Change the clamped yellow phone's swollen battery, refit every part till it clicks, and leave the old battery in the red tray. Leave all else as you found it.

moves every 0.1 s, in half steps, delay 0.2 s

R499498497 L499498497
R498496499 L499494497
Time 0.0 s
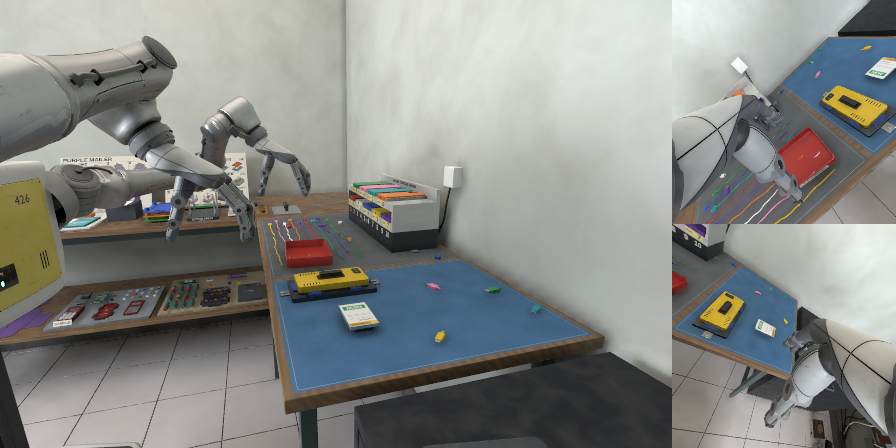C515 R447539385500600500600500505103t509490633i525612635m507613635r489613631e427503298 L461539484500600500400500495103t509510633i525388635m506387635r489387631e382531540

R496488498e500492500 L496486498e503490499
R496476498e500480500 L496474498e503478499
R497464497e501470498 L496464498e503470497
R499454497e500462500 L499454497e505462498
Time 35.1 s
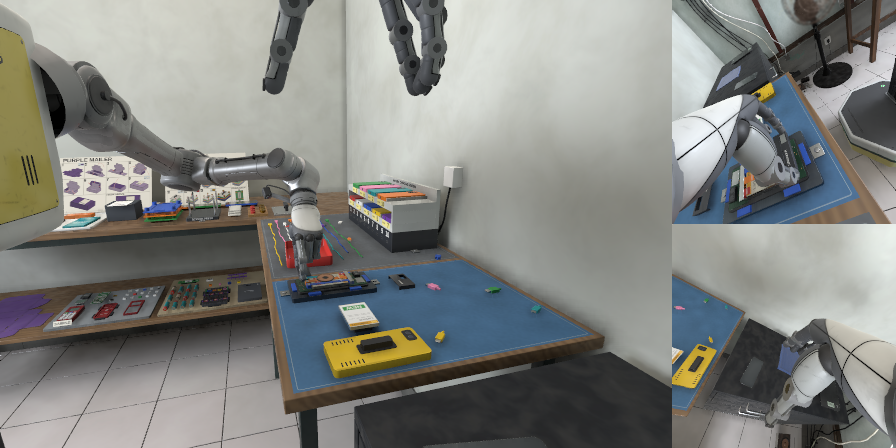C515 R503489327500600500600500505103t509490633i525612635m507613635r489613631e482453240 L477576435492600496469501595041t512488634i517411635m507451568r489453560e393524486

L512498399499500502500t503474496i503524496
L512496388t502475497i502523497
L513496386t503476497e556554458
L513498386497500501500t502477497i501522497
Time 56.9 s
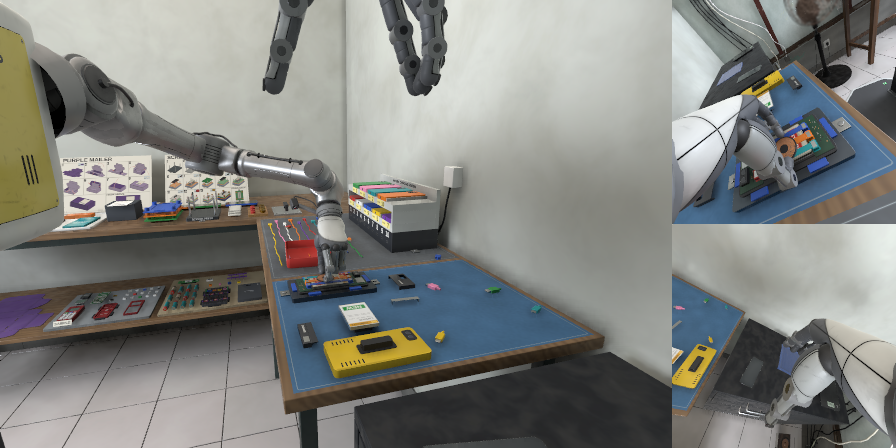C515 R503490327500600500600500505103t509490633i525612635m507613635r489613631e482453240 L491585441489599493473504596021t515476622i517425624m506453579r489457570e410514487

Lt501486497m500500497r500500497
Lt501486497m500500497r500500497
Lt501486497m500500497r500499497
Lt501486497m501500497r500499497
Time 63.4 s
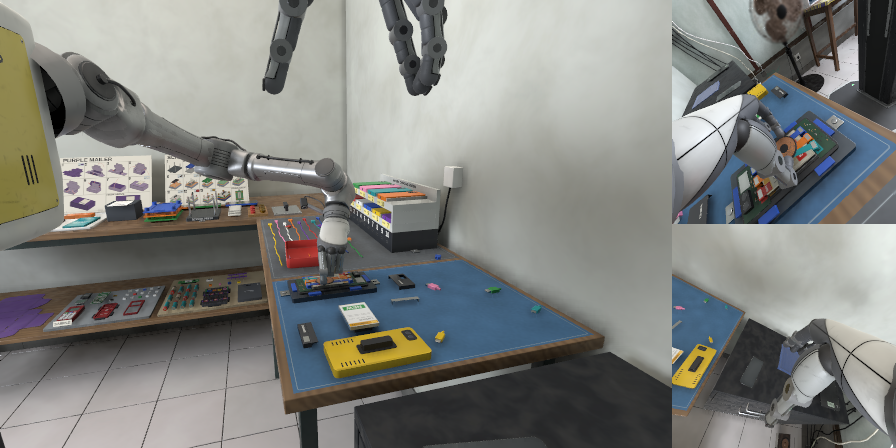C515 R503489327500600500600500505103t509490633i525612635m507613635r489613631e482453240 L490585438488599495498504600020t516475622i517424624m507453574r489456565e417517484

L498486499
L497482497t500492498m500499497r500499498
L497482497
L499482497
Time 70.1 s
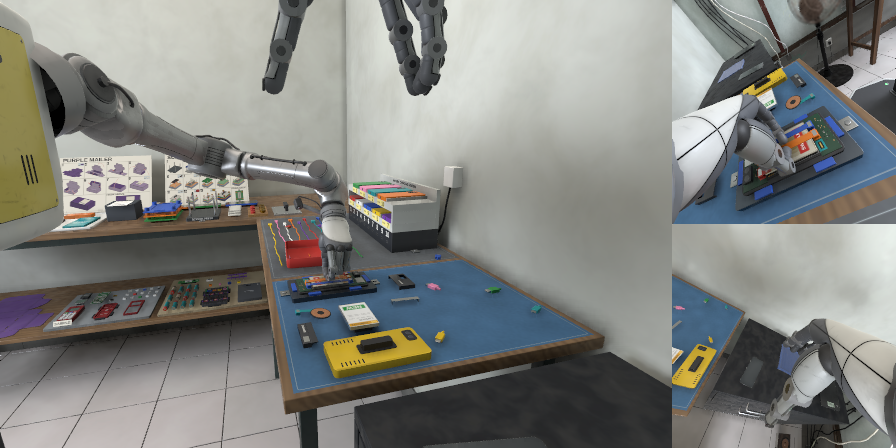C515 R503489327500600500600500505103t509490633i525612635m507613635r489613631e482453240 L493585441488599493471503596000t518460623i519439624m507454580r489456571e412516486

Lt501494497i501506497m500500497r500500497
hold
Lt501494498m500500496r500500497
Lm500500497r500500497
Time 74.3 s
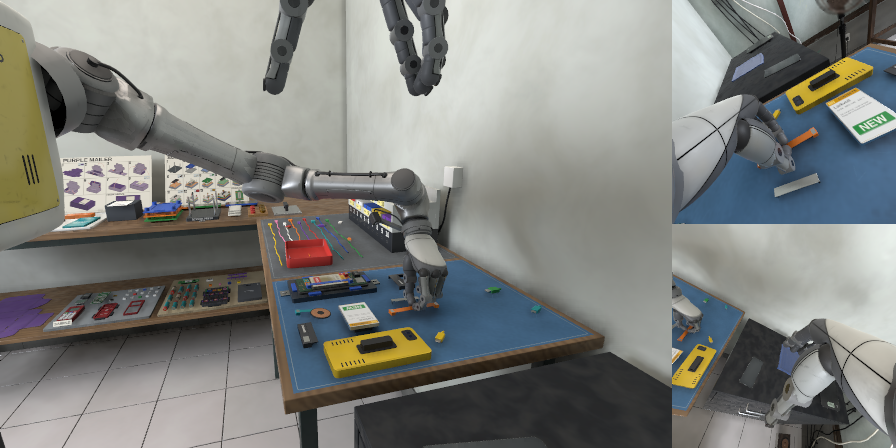C515 R503490327500600500600500505103t509490633i525612635m507613635r489613631e482453240 L538588410487599493471503596000t518458623i519440624m507453573r489455565e456526455

hold
L496498498t500497499i500504498m500500501
Lt500501499i500500499m500500502r500501503
Lt499505499i499495499m500499504r500501505
Lt499507500i499494500m500499504r500501505
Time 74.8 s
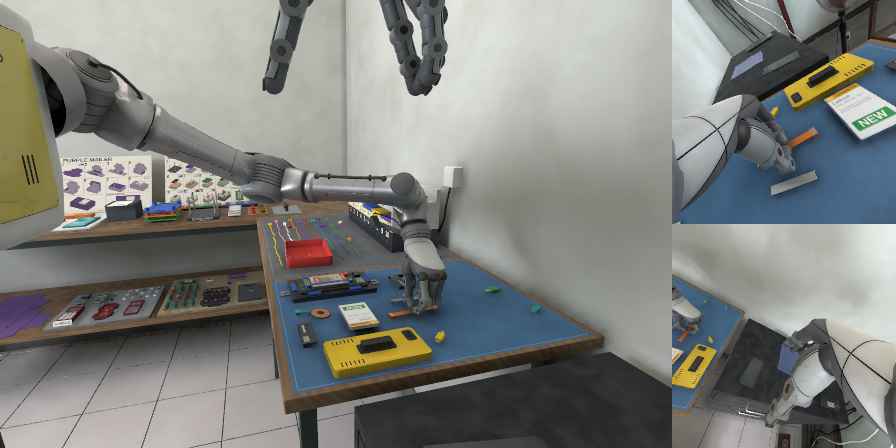C515 R503490327500600500600500505103t509490633i525612635m507613635r489613631e482453240 L538590410488599493471503596000t518458623i519440624m507453573r489455565e455527455

Lt499507500i499494500m500499504
Lt500503500r500500502
Li500499500m500500502
hold
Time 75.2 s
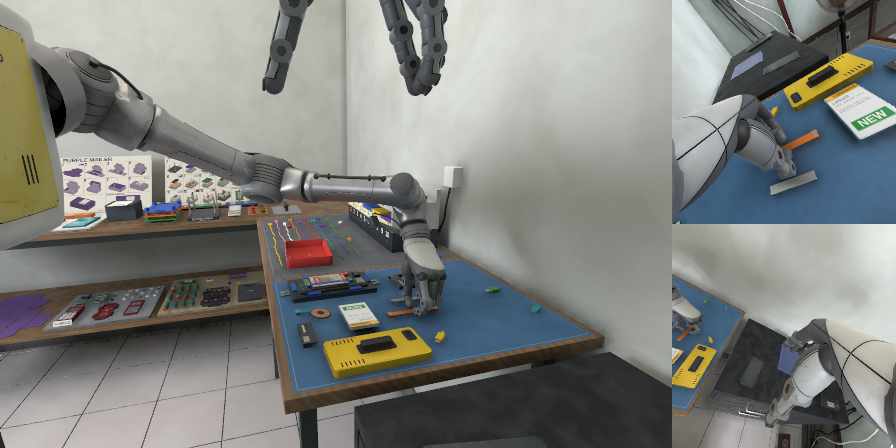C515 R503490327500600500600500505103t509490633i525612635m507613635r489613631e482453240 L538590410488599493471503596005t517465622i518434624m507452577r489456570e455527455

Lm500501501
hold
Lm500501501
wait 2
L498494499
L498492499
L499488497
L499484497
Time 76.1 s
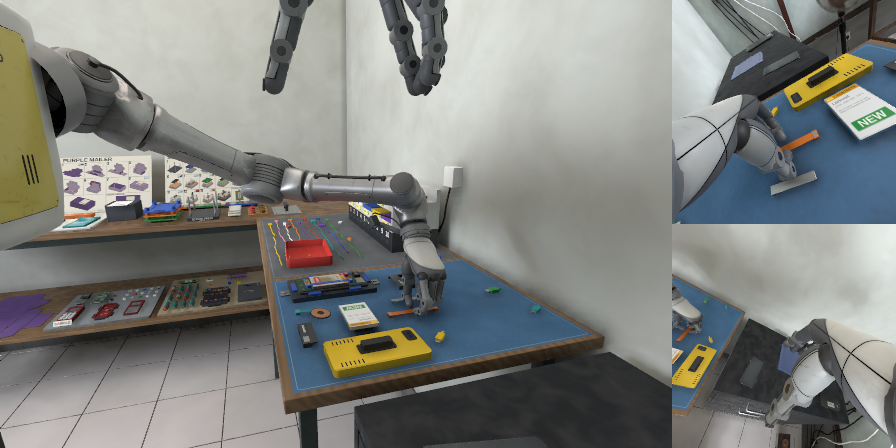C515 R503490327500600500600500505103t509490633i525612635m507613635r489613631e482453240 L538589410488599493471503596006t517466622i518433624m507453580r489456572e455527455

L498482499
L496478500e504486506
L495466502
L487454510
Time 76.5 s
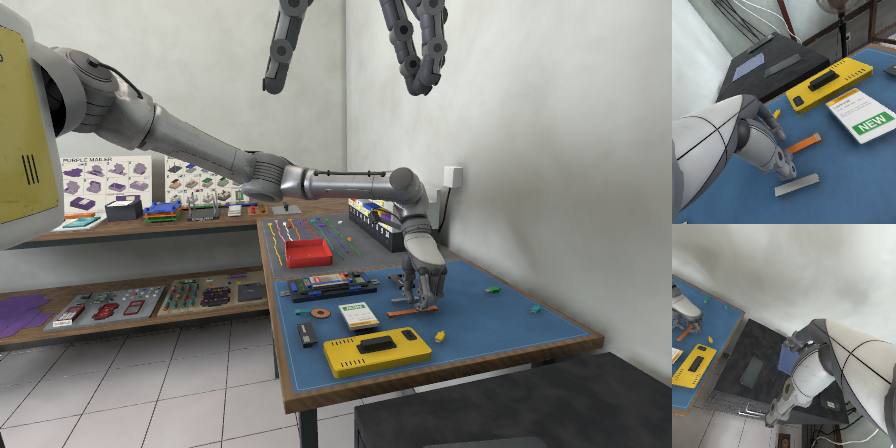C515 R503490327500600500600500505103t509490633i525612635m507613635r489613631e482453240 L538587410488599493471503596006t517466622i518433624m507453580r489456572e455526455

L466454534
L445464559501500498500
L432480576499500497500
L426492580
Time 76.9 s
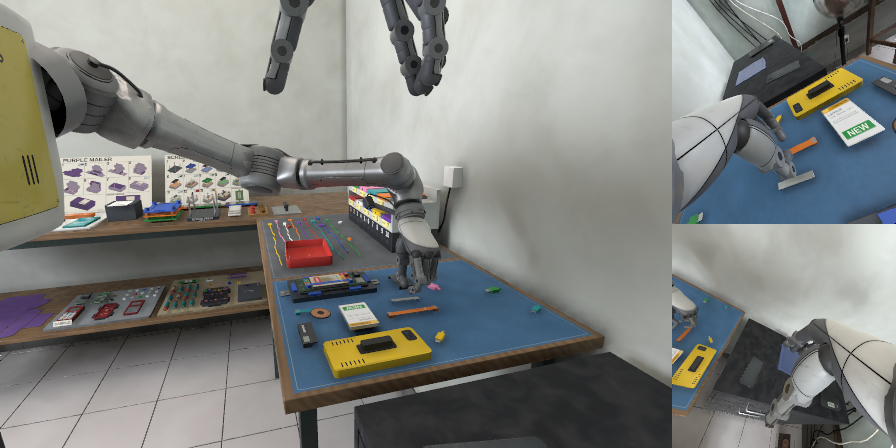C515 R503490327500600500600500505103t509490633i525612635m507613635r489613631e482453240 L534578415488599493471503596006t517466622i518433624m507453580r489456572e452522461

L426498580
L426498580500500500500
L426498580501500498500
L428500578e433474541
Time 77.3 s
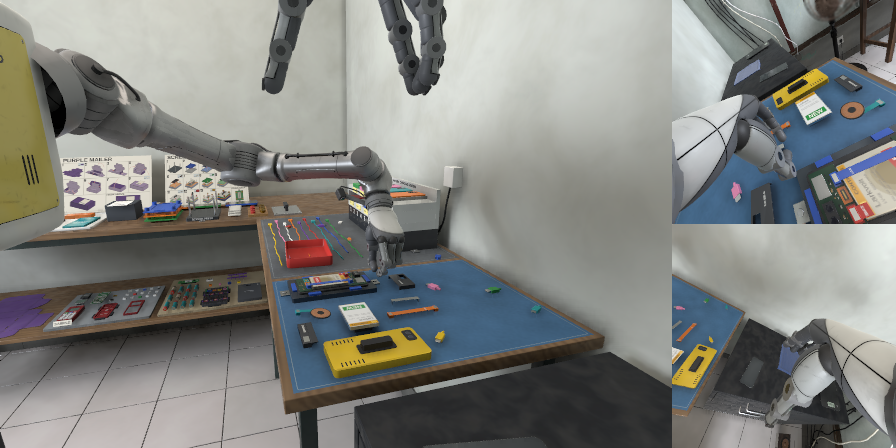C515 R503489327500600500600500505103t509490633i525612635m507613635r489613631e482453240 L519577431490599493471504596006t517466622i518433624m507453580r489456572e437519474

L437514567500500500500e446480530
L452528552
L473536528
L490532509
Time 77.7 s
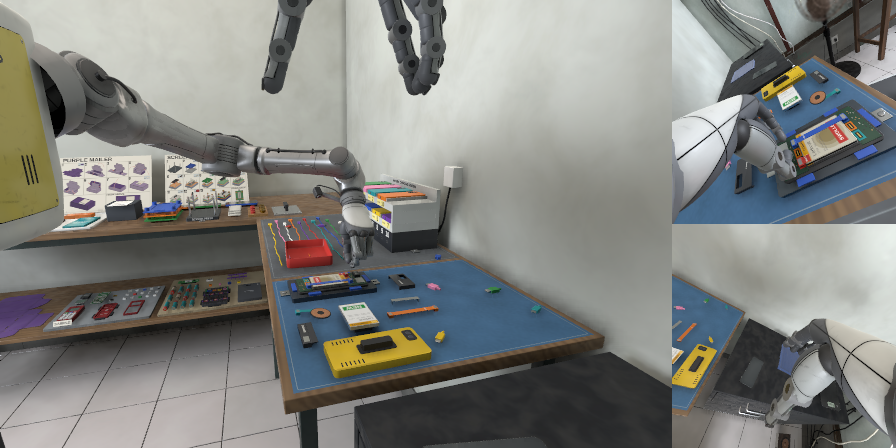C515 R502489327500600500600500505103t509490633i525612635m507613635r489613631e482453240 L506579446491599493471504596006t517466622i518433624m507453580r489456572e422514483

L497520497
hold
L499498497
hold
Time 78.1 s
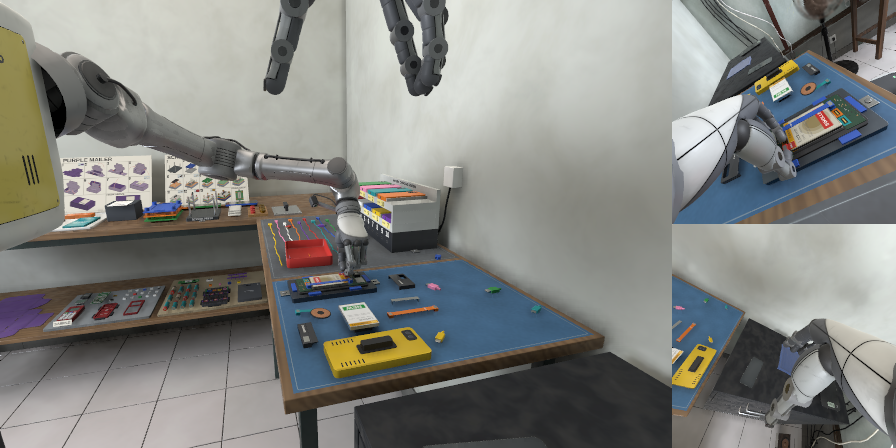C515 R503490327500600500600500505103t509490633i525612635m507613635r489613631e482453240 L504585449491599493471504596006t517466622i518433624m507453580r489456572e419517484

Lt500499500i500502500
Lt501496500i501505500
hold
Lt501496500i501505500
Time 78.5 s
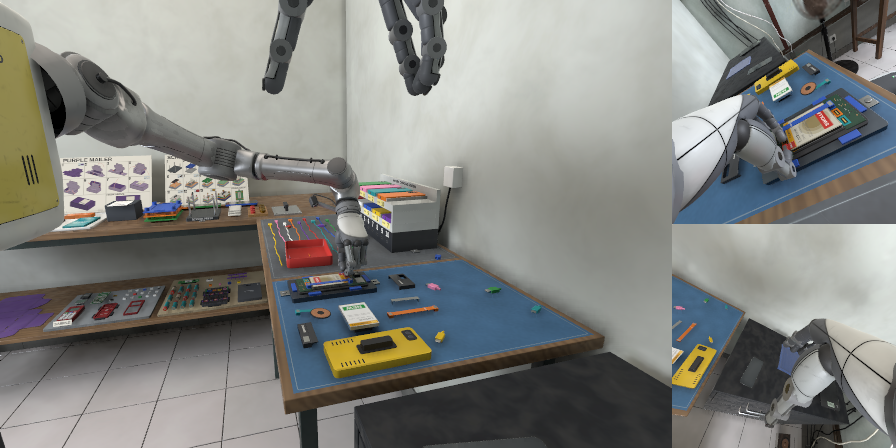C515 R503489327500600500600500505103t509490633i525612635m507613635r489613631e482453240 L504585449491599493471504596005t517465622i518434624m507453580r489456572e419517483

Lt501496500i500505500
Lt500501500i500505500
Lt500496499i500504498r500500499
Lt501489496i502511493m500500497r500500497
Lt502481492i504517489
Lt502480492i504519488m500500496r500500497
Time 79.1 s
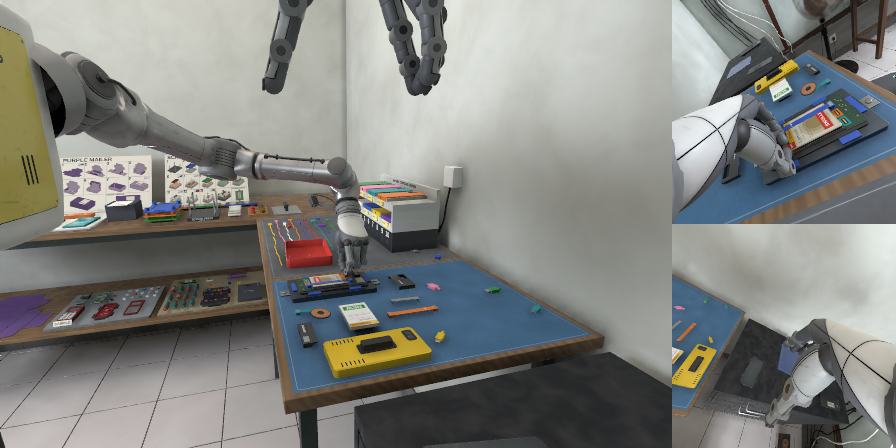C515 R503489327500600500600500505103t509490633i525612635m507613635r489613631e482453240 L504585448491599493471504596000t517463622i519439625m507453580r489456571e419517483

Lt502479491m500500497r500500497
Lt502479491i504520487m500500497r500500497
Lt502480491m500500497r500500497
Lt502480491m500500497r500499497
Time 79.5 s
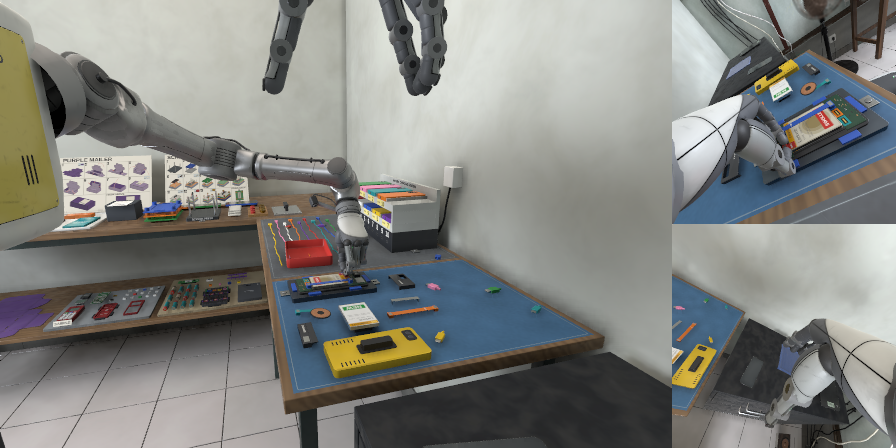C515 R503489327500600500600500505103t509490633i525612635m507613635r489613631e482453240 L504585449491599493471504596000t518462622i519439625m507453576r489456567e419517483

Lt502480491m500500497r500499497
Lt502480491m500500497r500499497
L496496498t502480491m500500497r500499497
L496494498t502480491m500499497
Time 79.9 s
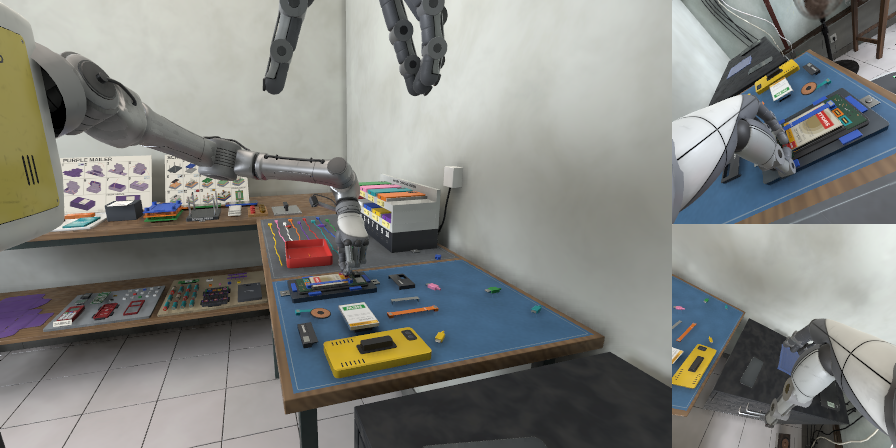C515 R503490327500600500600500505103t509490633i525612635m507613635r489613631e482453240 L504585449491599493470504595000t518461622i520438625m507453572r489455564e419517483

L496492498t502480491r500499499
L496490498t502480491r500499499
Lt502480491m500499499
L499492497t502480491
